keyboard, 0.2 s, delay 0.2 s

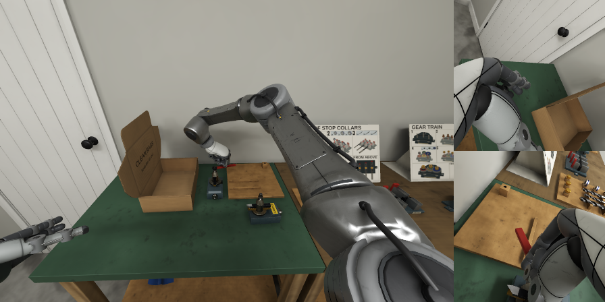R -32 455 688, -9 96 25, 99 11 -6, 0, tips 23 48 87, 18 54 133, 6 47 81, -11 43 71. L -339 315 237, 46 29 84, 86 -37 -34, 104, tips 9 10 133, 25 -112 135, 6 -113 135, -11 -113 131. Base. Camera 572, 0 49 87, 100 0 0

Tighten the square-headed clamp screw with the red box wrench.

R> d15 f1 s24
